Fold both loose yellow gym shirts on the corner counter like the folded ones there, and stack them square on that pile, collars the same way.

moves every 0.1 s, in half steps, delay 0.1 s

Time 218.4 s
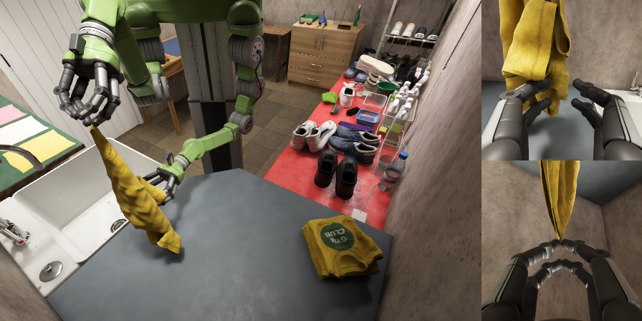C543 R424557344496559419600500496000t518491646i518507645m482506644r482495644e418587432 L419648367456505410410500544032t518524647i518476646m482476647r482524647e493658484

L502504521510500494500t500498500i500502500m500502500r500498500
L498500516509500495500
L494494513506500498500r500501500
L489488511506500498500
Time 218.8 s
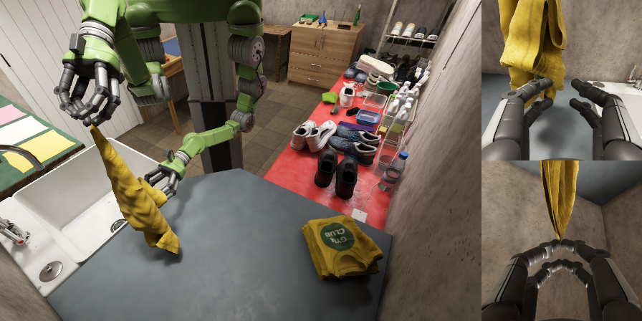C543 R424557344496559419600500495000t518491646i518507645m482506644r482495644e418587432 L419649370456512411410500544028t518522647i518478646m482478647r482522647e493657485

L484484508506500498500t500499500
L479478506506500498500i500501500m500501500r500499500
L477476502505500496500
L486482501
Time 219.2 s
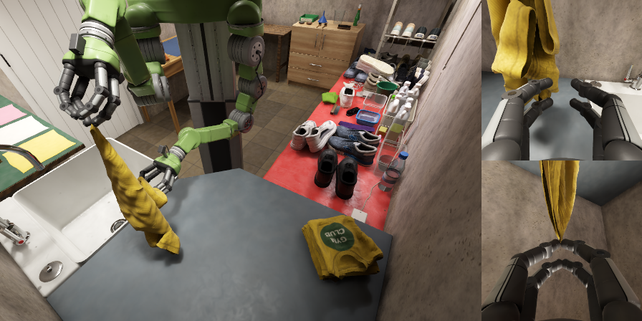C543 R424557344496559419600500495000t518491646i518507645m482506644r482495644e418587432 L416645371457516411410500544027t518521647i518478646m482478647r482521646e492656484

hold
hold
hold
hold
